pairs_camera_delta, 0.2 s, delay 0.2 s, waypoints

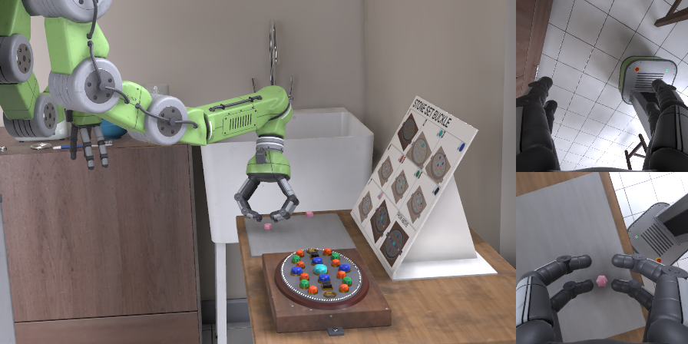R 16 105 1804, -6 98 -20, -98 -1 21, 23, tips 18 -19 131, 18 20 131, -18 19 131, -18 -20 131. L -440 -34 2214, 4 97 23, 48 18 -86, 126, tips 18 74 147, 18 -74 147, -18 -74 147, -18 74 147. Base. Camera 541, -4 -97 -23

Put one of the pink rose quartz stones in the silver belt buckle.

R: position x=+2 y=+11 z=+2 rotation rx=+0.3 ry=+0.0 rz=-0.1 grip=-1 thumb thumb_x=+0 thumb_y=+0 thumb_z=+0 index index_x=+0 index_y=-1 index_z=+0 middle middle_x=+0 middle_y=+1 middle_z=+0 ring ring_x=+0 ring_y=+0 ring_z=+0 | L: position x=+0 y=+0 z=-1 | base forward=+0 left=+0 turn_left=+0.0
